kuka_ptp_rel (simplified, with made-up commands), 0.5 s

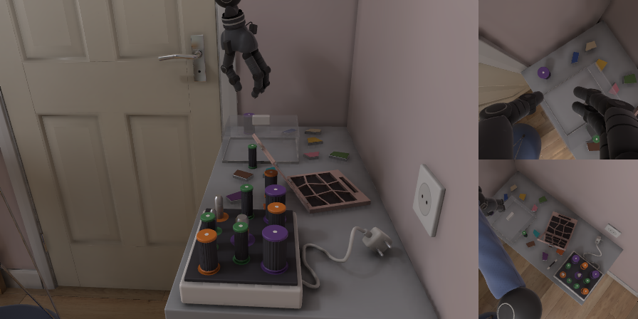R joints 112 -4 -109 75 -61 18 -144, 845 299 172, 17 20 -96, 75 -66 -1, 53, tips 0 -38 177, 15 37 178, -15 37 178. Torso joints 570. Base. Camera 833 -799 441, -2 91 -41, 100 0 -3

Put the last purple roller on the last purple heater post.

PTP_REL {A1 -3.48, A2 -10.37, A3 -4.37, A4 -12.93, A5 -0.02, A6 5.94, A7 -7.26}
GRIP(53.3)
